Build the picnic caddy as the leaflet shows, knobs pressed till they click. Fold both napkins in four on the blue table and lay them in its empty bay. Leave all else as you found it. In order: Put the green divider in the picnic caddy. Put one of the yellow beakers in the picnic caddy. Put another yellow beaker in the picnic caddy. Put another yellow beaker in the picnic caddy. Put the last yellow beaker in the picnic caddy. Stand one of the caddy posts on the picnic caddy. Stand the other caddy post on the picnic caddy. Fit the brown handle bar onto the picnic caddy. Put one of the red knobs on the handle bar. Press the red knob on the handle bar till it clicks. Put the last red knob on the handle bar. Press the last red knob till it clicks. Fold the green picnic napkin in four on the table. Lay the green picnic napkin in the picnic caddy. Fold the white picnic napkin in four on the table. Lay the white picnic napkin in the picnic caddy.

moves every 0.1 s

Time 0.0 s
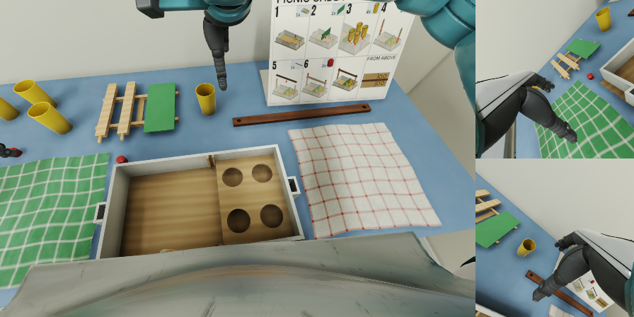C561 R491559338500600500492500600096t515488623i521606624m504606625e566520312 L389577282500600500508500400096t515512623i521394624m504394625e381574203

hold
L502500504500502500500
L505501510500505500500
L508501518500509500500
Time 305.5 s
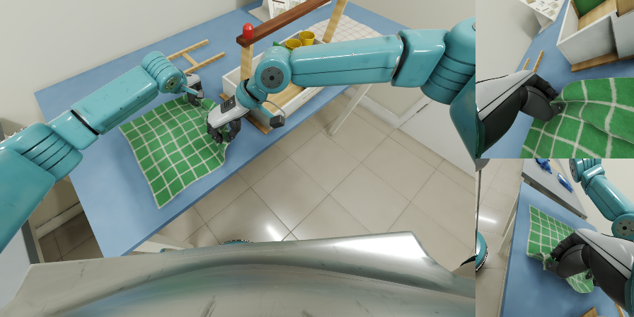C561 R491606325500600500400500492000t517541623i521555624m504556624e581540311 L463619372500600501484501401001t517458621i521444623m504441623e413569290

L499505497t500496499
L499505496t500495498i500504499m500503500
L498506496t500494498i500505499
Lm500503500
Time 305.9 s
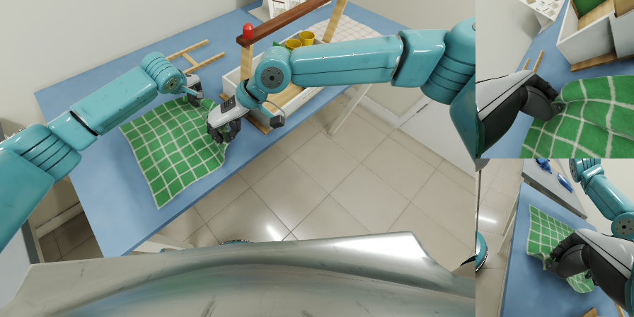C561 R491606324500600500400500492000t517541623i521555624m504556624e581540311 L463619371500600501484501401000t516458621i521444623m504443623e412570290

hold
L499505498t500493498
Li500506498
Lm500502499
hold
Lt501492497
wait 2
R499499500 L498501497499501501500
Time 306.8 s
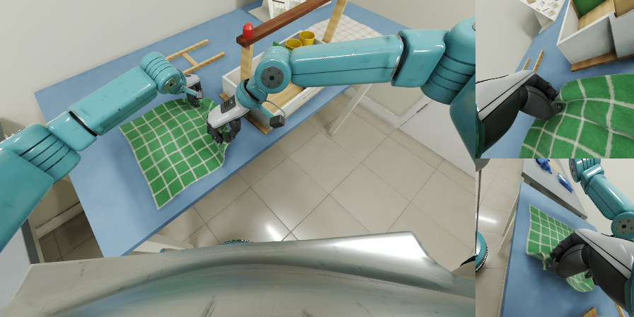C561 R491606324500600500400500492000t517541623i521555624m504556624e581540311 L463619371500600501484501401000t516458622i522444624m504445623e412570290

R498498499500499500500 L496497495498503501500
R497496498500498500500 L494492495499504501500i499507498
R496495497500498500500 L493487495500505500500
R495494496500497500500 L492485494500506500500
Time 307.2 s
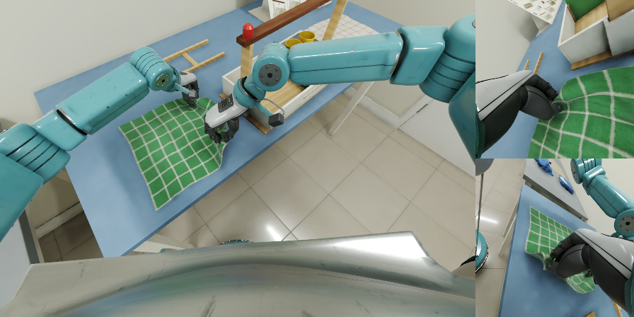C561 R490604323500600500401500490000t517541623i521555624m504556624e581539311 L460615368499600500477500403000t516457622i521444624m504446623e409568289

R494493495500496500500 L491484494500506500500m500501500
R492491494500496500500 L490483493500507500500
R491491493500495500500 L489483492499508500500
R490491493500494500500 L488483492499508500500
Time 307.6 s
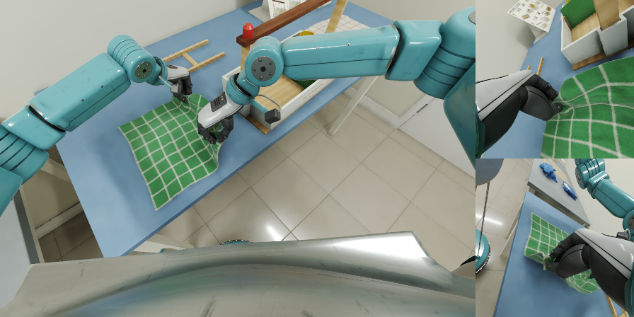C561 R486600321500600500402500483000t517541623i521555624m504556624e578538312 L456607365499600499467499406000t516457622i521444624m504446623e402565287

R489490492500494500500 L488484491500509500500
R487490491500493500500 L487485490500510500500i499508497
R487491490499492500500 L486486490500510500500
R486492489499492500500 L486488490500510500500
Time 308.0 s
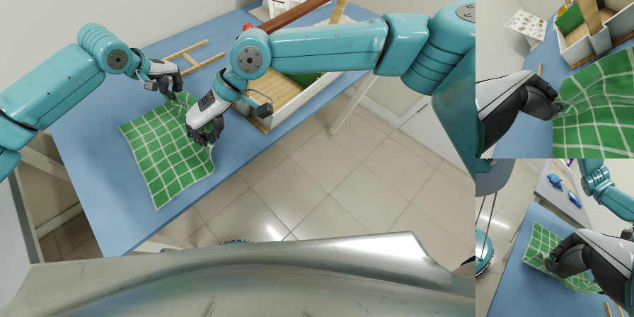C561 R481596317500600500404500472000t517541623i521555624m504556624e573537313 L450601361499600500453500412000t516458622i521444624m504446623e395562284

R485494489500492500500 L486491489499510500500
R484496488500491500500 L485493489499511500500
R483497487500490500500e481499502 L484495489500511500500
R482499487500490501500e479500502 L485498489500511500500
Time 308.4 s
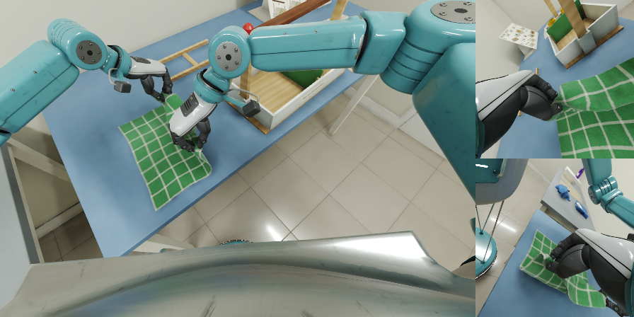C561 R474594311500600500409500459000t517541623i521555624m504556624e565537314 L444598356499600500439499420000t516458622i521444624m504446623e389559279

R482502487500490500500 L485501488499511500500
R483505488500490500500 L485504489499511500500
R483507487500490500500 L485506489500510499500
R483510487500491500500 L486509489500510499500
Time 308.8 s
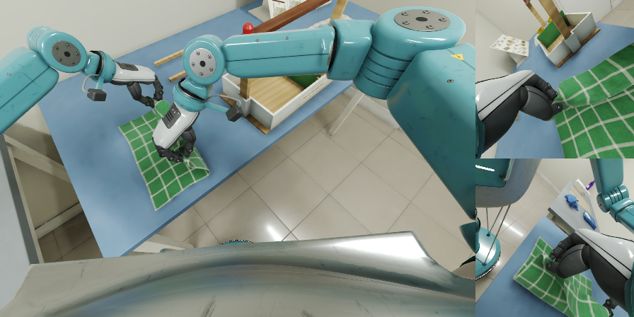C561 R466596306500600500416500446000t517541623i521555624m504556624e556539314 L437600351499600500428500431000t516458622i521444624m504446623e384559275

R482511487500491500500 L486511490500510500500
R483514488500491500500 L486513490499510500500
R484515489501491501500 L488513490499509500500
R486517489501491501500 L488514491500508500500
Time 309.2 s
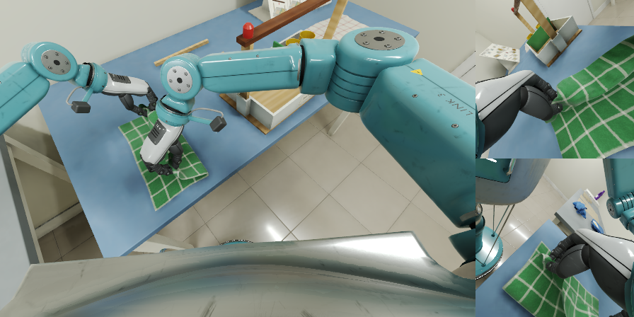C561 R459602301500600500424500435000t517541623i521555624m504556624e546544312 L432605347499600500418499442000t516458622i521444624m504446623e382560271

R486517489500492500500e480519492 L489515492500508500500e496500493
R487517490500493500500e480520491 L490516493500508500500
R488517491500493500500e482519490 L491515494500507501500
R490516492500494500500e484518490 L492514494500505500500
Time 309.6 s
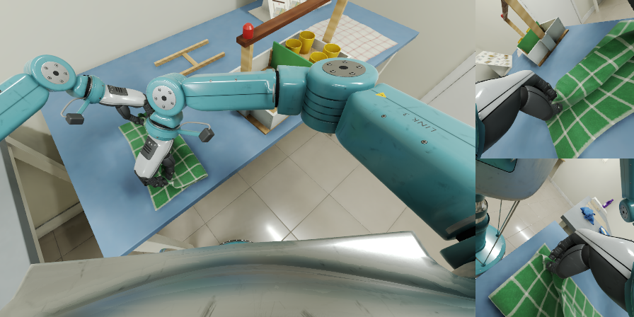C561 R453610296500600500432500427000t517541623i521555624m504556624e538553308 L427612344499600500412499452000t516458622i521444624m504446623e381561268

R491515493500495500500e486514491 L493512494500505500500
R492513494500496500500 L494510495500504500500
R494511496501496500500 L495509497500503500500
R497506498
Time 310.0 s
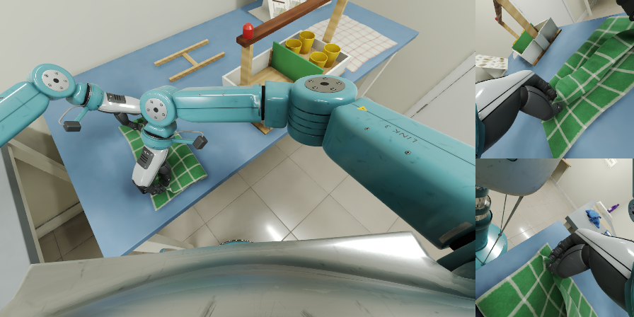C561 R450615294500600500437500423000t517541623i521555624m504556624e532557305 L425616342499600500410500456000t516458622i521444624m504446623e380562267

L500502499
hold
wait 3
R499500500t500507497i499495498m500499499 L500499500t501495498i500505498m500498500
Rt499493501i500506501m500508501 Lt500508501i500494500m500489502
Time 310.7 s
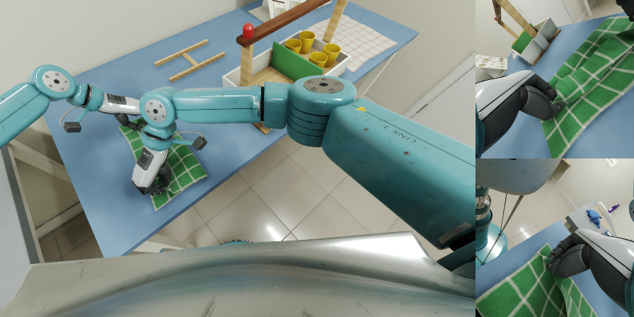C561 R450616294500600501437500423000t517541623i521555624m504556624e532557305 L425616342499600500410500456000t516458622i521444624m504446623e380562267

R499500499t499478502i500519501m500519501 L499499499t500523502i500481501m500481502
R499500499t499473502i500524501m500519501 L498499499t500528503i500477501m500480502
R498500497m500516500 L496499499m500484501
R497499495i500509500 L493498498
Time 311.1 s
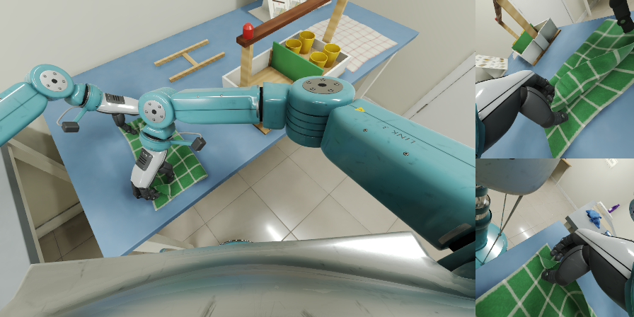C561 R449616294500600501437500423043t515518625i521577625m504576625e531557305 L424616342499600500410500456043t516482624i521424625m504425625e380562266

R497499494 L492498498
R496499495 L491498498
R496499495 L491499498
R497500495 L492499498
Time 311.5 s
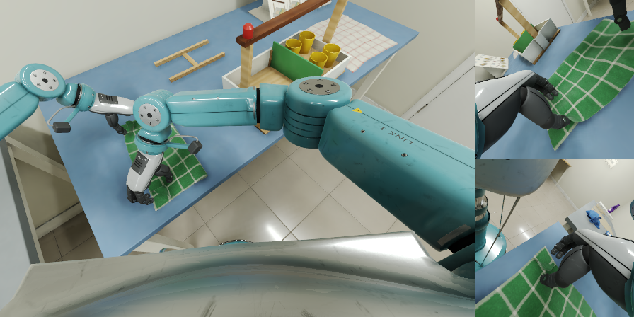C561 R448615291500600501437500423050t515514624i521579625m504579625e530557304 L420615341499600500410500456050t515486625i521421625m504421625e379561265

R497500494 L492499498
R497499495 L491498498
R496499495 L491498498
R496499495 L492499499
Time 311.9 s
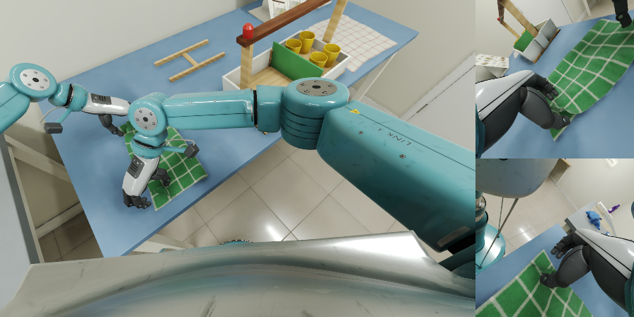C561 R446615289500600501437500423050t515514624i521579625m504579625e529557303 L417614340499600500410500456050t515486625i521421625m504421625e377561263

R497500495 L492499499
R497500495499500500500 L492499498
R496499494 L492498498
R497499495 L492499498
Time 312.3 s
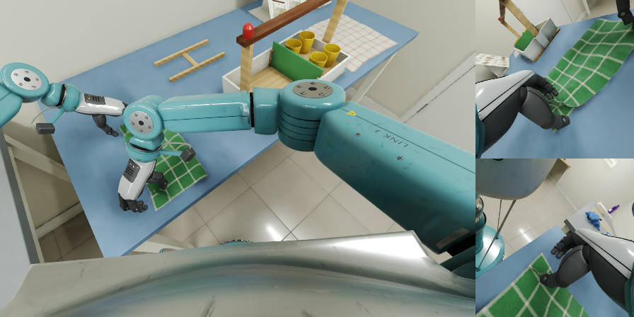C561 R445615287500600500437500423050t515514624i521579625m504579625e528558303 L413614339499600500410500456050t515486625i521421625m504421625e377560262

R498499497 L495499499
L498500499
R500500500
hold
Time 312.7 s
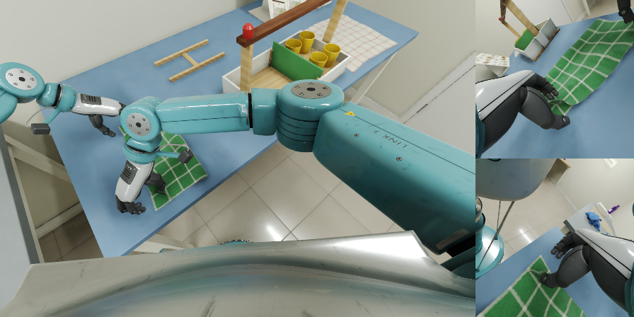C561 R444614286500600500437500423050t515514624i521579625m504579625e527558303 L412614339499600500410500456050t515486625i521421625m504421625e376560262

hold
R500501498 L497501502
R499502495 L494503503
R499503494e500507497 L492504504
R499502493e500509497 L491503504
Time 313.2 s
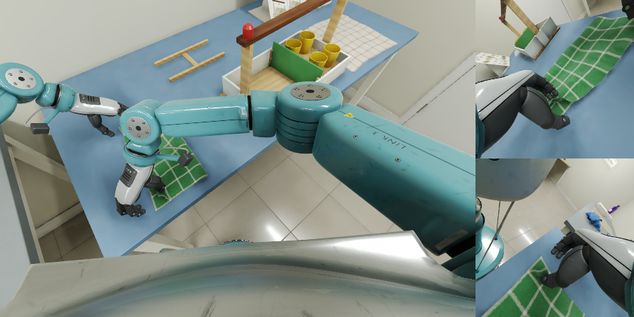C561 R444615284500600500437500423050t515514624i521579625m504579625e527559302 L410615340500600500410500456050t515486625i521421625m504421625e377560262

R499501492500502500500e501506498 L490502503
R499500491500504500500 L488501502
R499500490500504500500 L488499502
R499500489500504500500 L488499502
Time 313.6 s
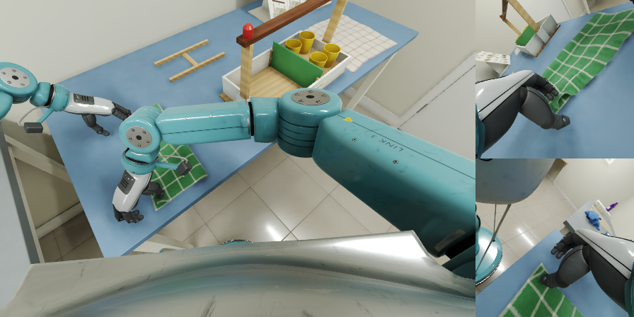C561 R444616280500600500433500425050t515514624i521579625m504579625e528561302 L405615341500600500410500456050t515486625i521421625m504421625e377560263

R499500490500505500500 L487500502
R499500490500505500500e503505500 L487500502
R499500490500504500500e502507498 L488500501
R499499490500505500500e502507498 L488499501
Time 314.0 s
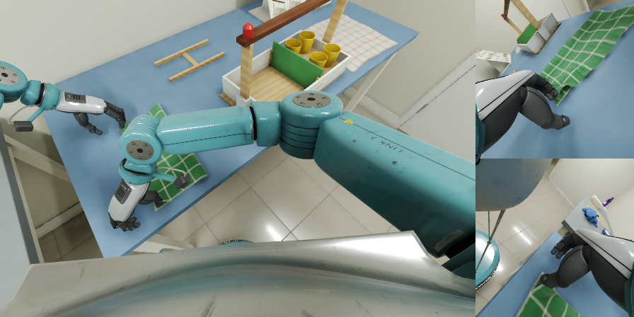C561 R443615276500600500428500430050t515514624i521579625m504579625e529562301 L399615341500600500410500456050t515486625i521421625m504421625e377560264

R499491493500507500500 L490491501
R500483496500508500500 L494483500
R500478498500509500500 L495478499
R500478498500509500500 L495478499
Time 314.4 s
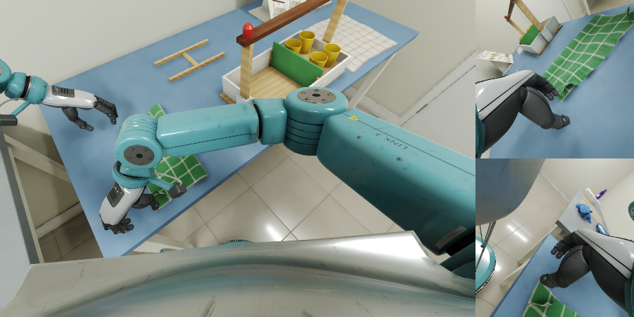C561 R443609274500600500421500439050t515514624i521579625m504579625e530560303 L396609342500600500410500456050t515486625i521421625m504421625e376557264

R500485498 L496486499
L499495500
hold
R500500500500500500500
L500500500
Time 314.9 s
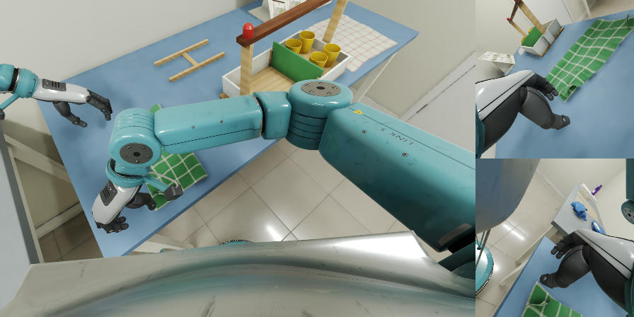C561 R443605273500600500418500443050t515514624i521579625m504579625e531558304 L395605341499600500410500456050t515486625i521421625m504421625e376556263

R500500501 L501500500
R500501509 L507500498
R500501518 L514501495
R500503526 L520504493
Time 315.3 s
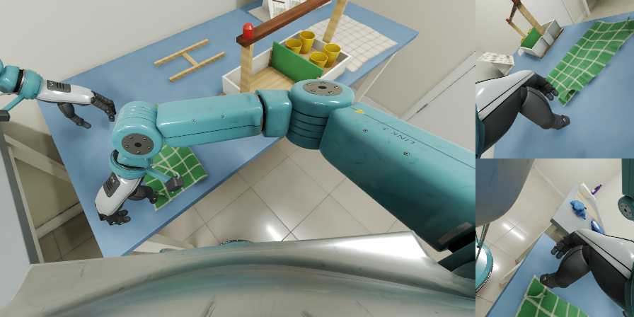C561 R443606278500600500418500443050t515514624i521579625m504579625e531558304 L399605340499600500410499456050t515486625i521421625m504421625e375556262

R501506530 L524507492e497500493
R502511529 L525512491
R502516525 L523515492
R501519516 L515517495
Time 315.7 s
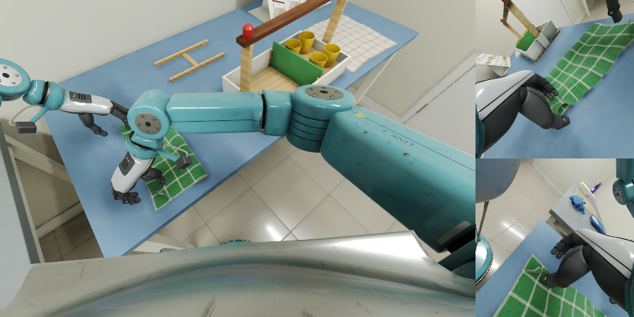C561 R444611290500600500418500443050t515514624i521579625m504579625e533560304 L409611337499600500410499456050t515486625i521421625m504421625e374557260

R499518507 L506516498
R498514497 L499514500
R497510491 L495510501
R498506488 L494506501
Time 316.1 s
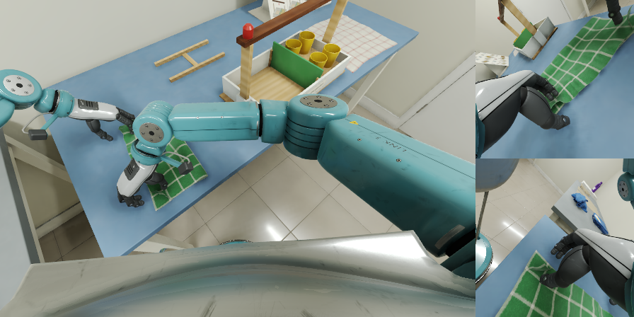C561 R443617288500600500418500443050t515514624i521579625m504579625e532564302 L409616337499600500410500456050t515486625i521421625m504421625e375560260

R498503487 L493504501
R498502488 L493503502
R498502488e498499500 L493502502
R498502490 L493502502
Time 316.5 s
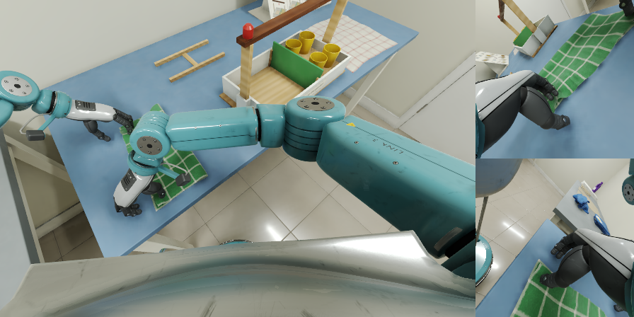C561 R442618283500600500418500443050t515514624i521579625m504579625e531564301 L406617337500600500410500456050t515486625i521421625m504421625e376560260

R499502491 L494502502
R499503493 L495502502
R499502496 L497502502
hold
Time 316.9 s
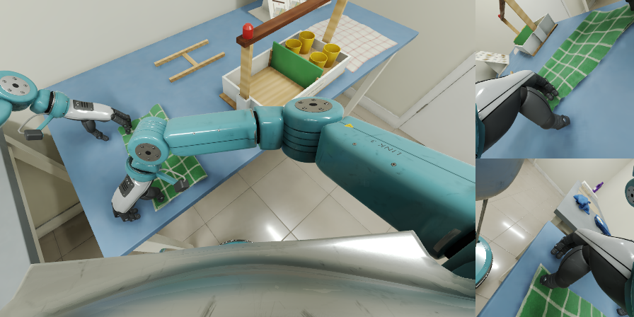C561 R442618281500600500418500443051t514513624i521579625m504579625e530564301 L404618338500600500410500456050t515486625i521421625m504421625e376561261

R500501499
Rt501502500 Lm500499500
Rt502502500
R500495499 L499495499
R500488498 L498488499
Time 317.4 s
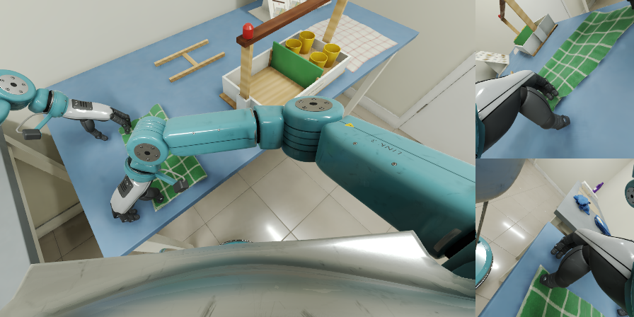C561 R442617280500600500418500443050t515514624i521579625m504579625e530564301 L404617338499600500410500456051t516486625i521421625m504420625e376560260

R501480498 L497479498
R502474499t499500500 L497473496
R503471500 L497469495
R504473502 L497469495
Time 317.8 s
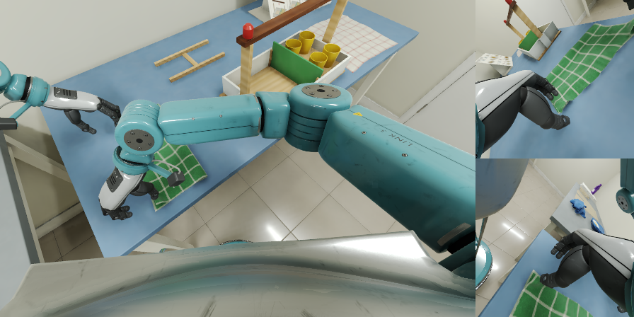C561 R443606280500600500418500443050t515515624i521579625m504579625e531560304 L402605336499600500410500456051t516486625i521421625m504420625e373556258

R503483502 L498480496
R501494501
L500500500
hold
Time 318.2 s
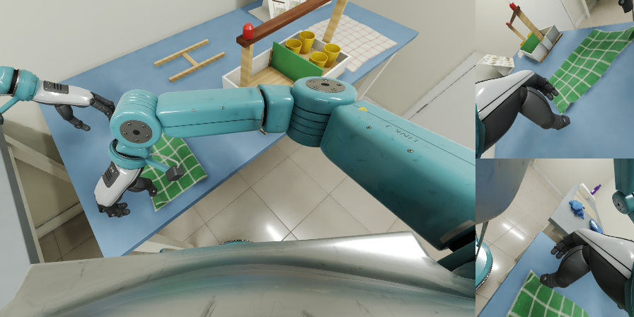C561 R443603280500600500418500443050t515515624i521579625m504579625e532558305 L402602335499600500410500456051t516486625i521421625m504420625e372554257

hold
B498502508
B494506523
B490510539
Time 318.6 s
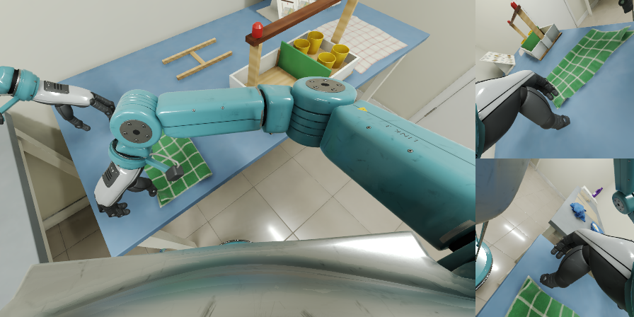C561 R443603280500600500418500443050t515515624i521579625m504579625e533557304 L402601335499600500410499456051t516486625i521421625m504420625e373554260

L498500498500500500500 B486513552
B484515560
B483517564
B483516564
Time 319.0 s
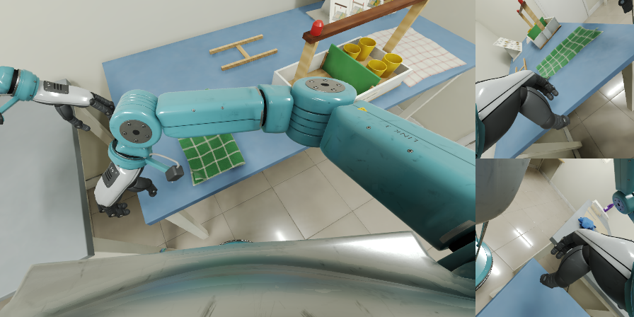C561 R443603280500600500418500443050t515515624i521579625m504579625e535558305 L402602335499600500410499456051t516486625i521421625m504420625e374554262

B484515559
B487512549
B491509534
B495504518
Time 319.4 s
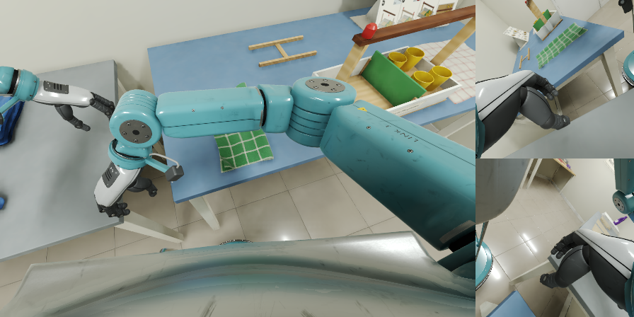C561 R443603280500600500418501443050t515515624i521579625m504579625e533558305 L402602335499600500410500456051t516486625i521421625m504420625e373554259

hold
hold
hold
hold
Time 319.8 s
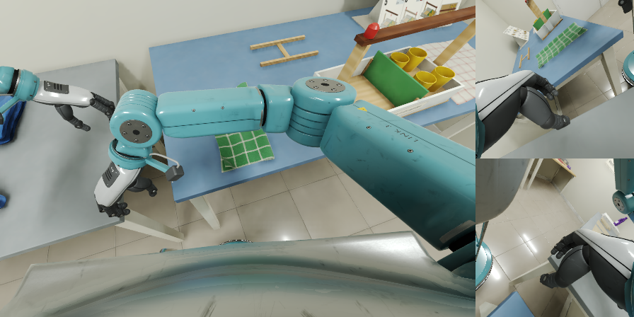C561 R443603280500600500418500443050t515515624i521579625m504579625e532557305 L402602335499600500410499456051t516486625i521421625m504420625e372554257

hold
hold
hold
R504500503500504500500i500499500m500499500
R509500506500508500500t500505500i500497500
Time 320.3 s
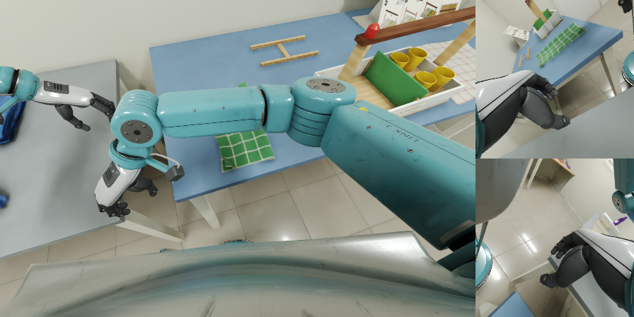C561 R444603281500600500417500445050t515515624i521579625m504579625e533558305 L402602335499600500410499456051t516486625i521421625m504420625e372554258

R514500510500511500500t500502500i500498500m500498500
R517501512500514500500t500503500i500498500m500499500
R518501512500515500500t501508499i500494499m500496500
R519501512500516500500t500501500i500499500m501500500
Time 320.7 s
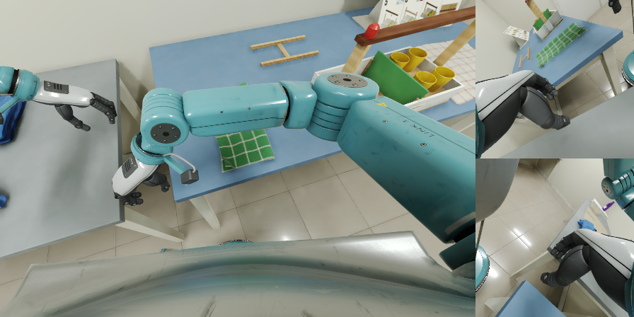C561 R450603285500600500408500462043t515519624i521576625m504577625e542558308 L402602335499600500410499456051t516486625i521421625m504420625e372554258

R519501513500516500500t500506499i500495499m500498499
R519501513500515500500t500497500i500501500m500499500
R518501512500515500500i500501500
R518500512500516500500
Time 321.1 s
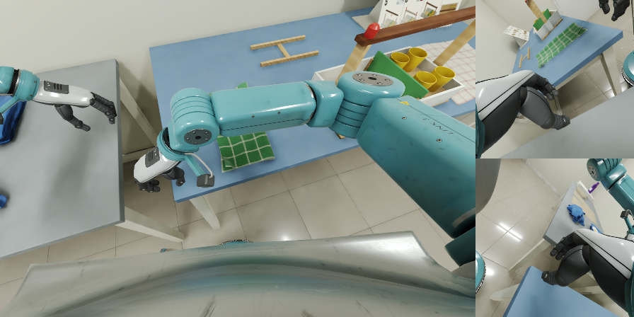C561 R459603291500600500401500485040t515520624i521574625m504575625e553559309 L402602335499600500410499456051t516486625i521421625m504420625e372554258

R518500513500516500500
R519501513500516500500
R519501513500515500500
R518501513500515499500e518500499
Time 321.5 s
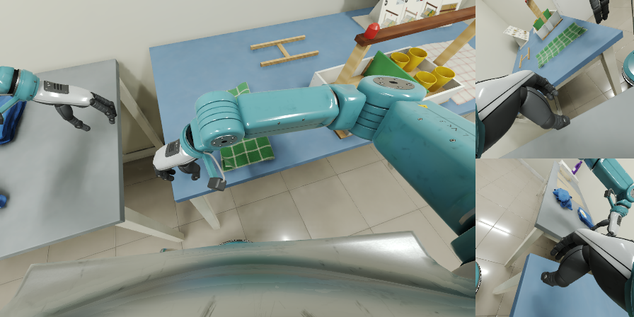C561 R467604296499600500400499509042t515519624i521575625m504575625e562561309 L402602335499600500410499456051t516486625i521421625m504420625e372554258

R518500513500516499500e517499499
R518500513500516500500
R518501512500515500500
R519501512500515500500
